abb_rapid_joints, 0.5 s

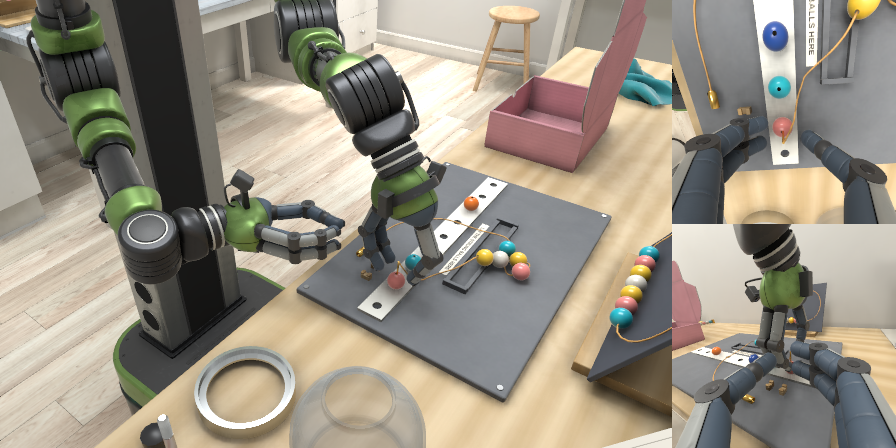R joints 23 -18 93 90 -91 -16, 464 -148 85, 89 47 0, 47 -89 0, 15, tips 0 -17 146, 12 15 146, -12 15 147. L joints -39 21 79 -20 -66 -148, 552 -112 44, 0 0 -100, 99 -16 0, 34, tips 0 26 145, 12 -25 147, -12 -25 147. Torso joints 648. Base. Camera 824 -615 523, -49 65 -59, 80 60 0
T_ROB_R: MoveAbsJ [23.0,-18.5,93.2,89.6,-90.7,-15.5], vmax, fine, tool0;
T_ROB_R: g_MoveTo 14.6;
T_ROB_R: Set_thumb [0.0,-16.5,145.5];
T_ROB_R: Set_index [11.5,15.4,146.3];
T_ROB_R: Set_middle [-11.5,15.1,146.6];
T_ROB_L: MoveAbsJ [-38.7,21.1,79.2,-20.5,-65.6,-147.8], vmax, fine, tool0;
T_ROB_L: g_MoveTo 34.3;
T_ROB_L: Set_thumb [0.0,26.4,145.2];
T_ROB_L: Set_index [11.5,-25.0,146.7];
T_ROB_L: Set_middle [-11.5,-25.1,146.5];
Set_torso [647.9];
Set_base [0.0,0.0,0.0];

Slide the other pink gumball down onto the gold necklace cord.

T_ROB_R: g_MoveTo 15.1;
T_ROB_R: Set_thumb [0.0,-16.9,145.0];
T_ROB_R: Set_index [11.5,14.9,146.6];
T_ROB_R: Set_middle [-11.5,15.2,146.5];
T_ROB_L: MoveAbsJ [-38.4,20.6,76.9,-19.2,-61.8,-149.6], vmax, fine, tool0;
T_ROB_L: Set_index [11.5,-25.1,146.7];
T_ROB_L: Set_middle [-11.5,-24.9,146.8];
Set_base [0.0,-0.1,0.0];
